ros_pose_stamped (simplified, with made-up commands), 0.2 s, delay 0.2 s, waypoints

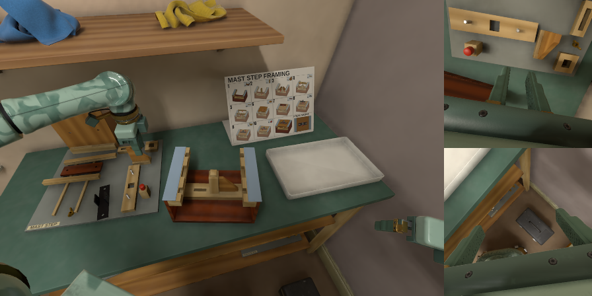R 441 -311 144, 42 1 -91, 0 -100 -1, 110. L 465 423 139, 0 4 -100, 89 45 2, 25. Base. Head 20 46. Camera 150 28 586, 65 24 -72, 34 -94 0
right_pose: {position: {x: 0.4410, y: -0.3107, z: 0.1435}, orientation: {x: -0.976, y: 0.000, z: -0.217, w: 0.003}}
right_gripper: {position: 0.1100}
left_pose: {position: {x: 0.4655, y: 0.4232, z: 0.1386}, orientation: {x: -0.523, y: -0.852, z: -0.015, w: 0.010}}
left_gripper: {position: 0.0252}
base: {forward: 0.0000, left: 0.0000, turn_left: 0.000}
head: {pan: 0.348, tilt: 0.803}

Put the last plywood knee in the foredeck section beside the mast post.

right_pose: {position: {x: 0.4408, y: -0.3108, z: 0.1441}, orientation: {x: -0.977, y: 0.001, z: -0.212, w: 0.002}}
left_pose: {position: {x: 0.4933, y: 0.4802, z: 0.1254}, orientation: {x: -0.511, y: -0.859, z: -0.004, w: 0.000}}
base: {forward: -0.0001, left: -0.0002, turn_left: 0.000}
head: {pan: 0.342, tilt: 0.803}
